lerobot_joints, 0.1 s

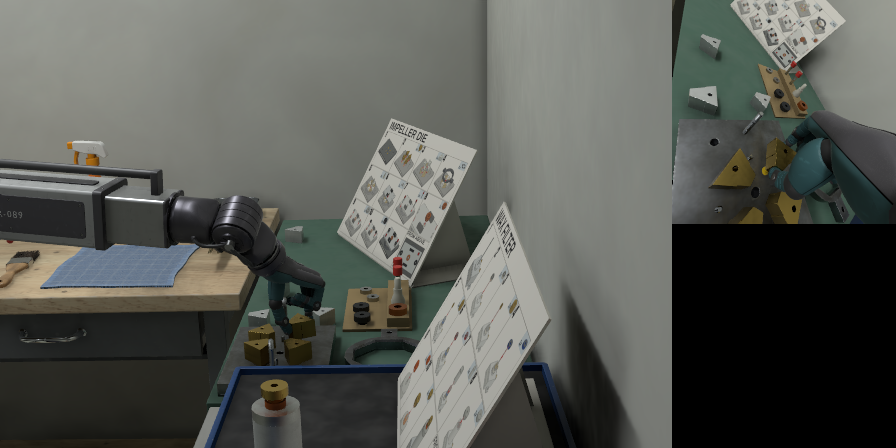R joints 46 86 80 32 -65 -62, 548 -373 963, 0 -1 -100, 99 14 0, 9, tips 16 30 122, 16 75 123, 7 33 70, -8 29 64, -17 31 56. Torso joints 700. Base. Camera -192 -1687 1573, 51 81 -28, 84 -54 -4
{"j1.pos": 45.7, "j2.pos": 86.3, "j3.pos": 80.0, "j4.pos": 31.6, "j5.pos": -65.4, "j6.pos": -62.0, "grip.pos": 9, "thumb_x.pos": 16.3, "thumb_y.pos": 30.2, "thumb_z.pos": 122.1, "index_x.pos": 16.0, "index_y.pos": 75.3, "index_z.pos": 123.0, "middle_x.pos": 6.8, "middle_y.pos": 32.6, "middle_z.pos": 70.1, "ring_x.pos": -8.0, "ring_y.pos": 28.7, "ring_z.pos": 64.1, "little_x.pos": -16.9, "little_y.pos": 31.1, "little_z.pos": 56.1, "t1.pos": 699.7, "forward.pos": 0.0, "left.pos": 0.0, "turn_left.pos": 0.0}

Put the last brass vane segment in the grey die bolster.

{"j1.pos": 45.5, "j2.pos": 86.3, "j3.pos": 80.4, "j4.pos": 30.1, "j5.pos": -65.5, "j6.pos": -60.8, "grip.pos": 0, "thumb_x.pos": 18.6, "thumb_y.pos": 53.4, "thumb_z.pos": 113.0, "index_x.pos": 17.8, "index_y.pos": 52.1, "index_z.pos": 118.8, "middle_x.pos": 6.8, "middle_y.pos": 32.2, "middle_z.pos": 70.9, "ring_x.pos": -8.3, "ring_y.pos": 28.8, "ring_z.pos": 62.5, "little_x.pos": -16.4, "little_y.pos": 31.1, "little_z.pos": 57.1, "t1.pos": 699.8, "forward.pos": 0.1, "left.pos": 0.1, "turn_left.pos": 0.0}
